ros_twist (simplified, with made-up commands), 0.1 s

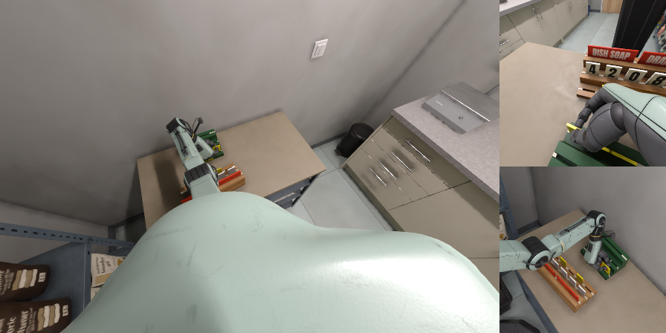R 693 -6 87, 44 -43 -79, -90 -19 -40, 0, tips 25 36 149, 27 56 144, 7 43 87, -12 40 81. Camera 93 -20 889, 46 -15 -87, -31 -95 0

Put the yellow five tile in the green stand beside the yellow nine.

twist: {linear: {x: 0.005, y: 0.005, z: -0.026}, angular: {x: 0.00, y: 0.00, z: 0.00}}
gripper: {position: 0.000}
thumb: {thumb_x: 0.000, thumb_y: 0.000, thumb_z: 0.000}
index: {index_x: 0.000, index_y: 0.000, index_z: 0.000}
middle: {middle_x: 0.000, middle_y: 0.000, middle_z: 0.000}
ring: {ring_x: 0.000, ring_y: 0.000, ring_z: 0.000}
